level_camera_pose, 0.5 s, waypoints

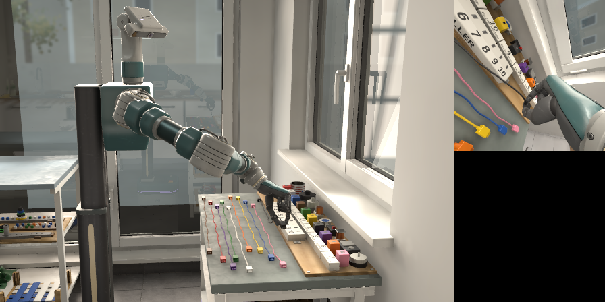R 182 529 1446, 13 88 -45, 98 -5 19, 5, tips 14 33 124, 16 60 125, 6 45 63, -10 43 56, -22 41 51. Base. Camera 1434, 0 20 98, 100 -1 0
R546632612513588455598495519005t500500500i500500500m500500500r500500500l500500500 B500500500

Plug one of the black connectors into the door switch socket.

R549622624508599489599494514000t502510497i502490497
